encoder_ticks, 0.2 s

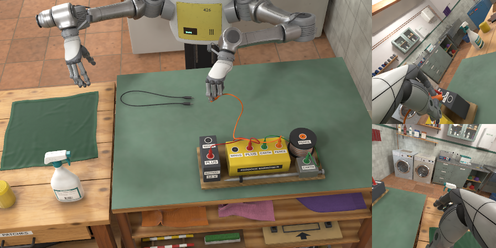R joints 81 70 -36 64 -89 85 -159, 704 -351 295, 0 37 -93, 100 0 0, 104, tips 9 -10 133, 25 112 135, 7 113 135, -11 113 131. L joints 97 61 -74 109 58 -63 56, 741 132 232, 35 5 -94, -88 35 -31, 0, tips 18 -40 122, 19 -61 124, 7 -49 68, -11 -46 60. Torso joints 559. Base. Camera 1958 244 1459, -66 -12 -74, -14 99 -4
2969,2848,1641,2773,1040,3015,236,104,9,-10,133,25,112,135,7,113,135,-11,113,131,3148,2748,1204,3284,2706,1330,2687,0,18,-40,122,19,-61,124,7,-49,68,-11,-46,60,559,0,0,2048

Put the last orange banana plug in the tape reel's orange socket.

2967,2849,1641,2775,1039,3014,237,104,9,-10,133,25,112,135,7,113,135,-11,113,131,3149,2813,1183,3318,2706,1366,2572,0,19,-57,115,23,-45,115,7,-50,66,-11,-47,59,560,0,0,2048
